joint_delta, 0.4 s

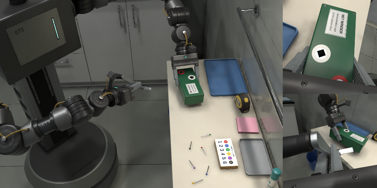R joints 61 10 -66 92 -39 4 -140, 489 183 147, -7 96 -25, 94 15 32, 6. L joints 88 76 -106 107 -30 0 -96, 552 415 48, 55 -40 -73, -56 -83 3, 80. Torso joints 649. Camera 1206 -396 961, -56 47 -68, 69 73 -7

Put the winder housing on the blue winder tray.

R500501501503500499502495 L551470515523456502697490
